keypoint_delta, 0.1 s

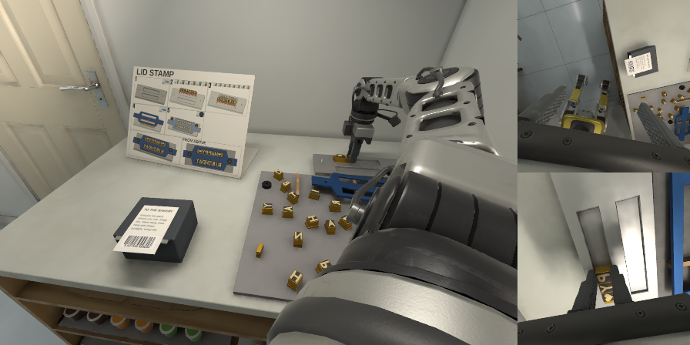R 298 383 632, 0 100 0, -13 0 -99, 21. L -271 2 155, 0 100 0, 58 0 82, 110. Base. Head -55 35. Camera 1278, 0 58 82, 100 0 0

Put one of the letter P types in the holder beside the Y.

R500501500502500512498500488 L500500500 B500500500
